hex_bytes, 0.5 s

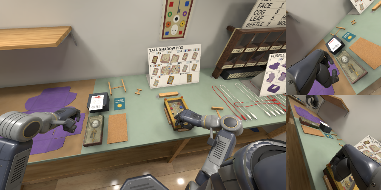R 187 550 291, -33 93 15, -73 -35 59, 0, tips 21 44 81, 17 49 125, 7 44 75, -10 40 66, -22 39 60. L -309 475 251, 0 100 0, 2 0 -100, 9, tips 18 -30 107, 18 -64 108, 7 -44 74, -10 -40 66, -22 -39 59. Base. Camera 618, 0 73 68, 100 0 0

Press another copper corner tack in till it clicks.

7FF7E683C818807801FFF8008008008007F07FB8008008008008008008008008007FD8057FF800800800E85800800800800800800800800800800800800800800800800800800
